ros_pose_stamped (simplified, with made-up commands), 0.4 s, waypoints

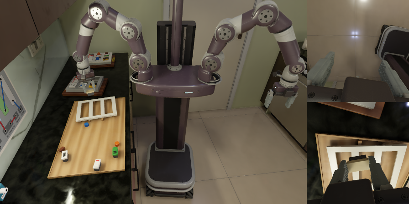R 41 -516 113, 1 1 -100, -45 89 0, 44. L 179 526 138, 0 0 -100, 0 -100 0, 94. Base. Camera 1007 -50 770, -79 -6 -61, -6 100 -2
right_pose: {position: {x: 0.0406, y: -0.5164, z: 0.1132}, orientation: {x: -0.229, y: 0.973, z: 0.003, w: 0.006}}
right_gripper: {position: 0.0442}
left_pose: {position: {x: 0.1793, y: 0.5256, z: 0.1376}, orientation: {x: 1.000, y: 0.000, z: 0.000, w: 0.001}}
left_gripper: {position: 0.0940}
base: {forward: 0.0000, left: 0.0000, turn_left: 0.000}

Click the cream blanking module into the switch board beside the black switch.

right_pose: {position: {x: -0.1221, y: -0.5511, z: 0.1084}, orientation: {x: -0.036, y: 0.999, z: 0.003, w: 0.004}}
right_gripper: {position: 0.0342}
left_pose: {position: {x: 0.1790, y: 0.5253, z: 0.1378}, orientation: {x: 1.000, y: 0.000, z: 0.000, w: 0.000}}
base: {forward: -0.0002, left: 0.0000, turn_left: 0.000}
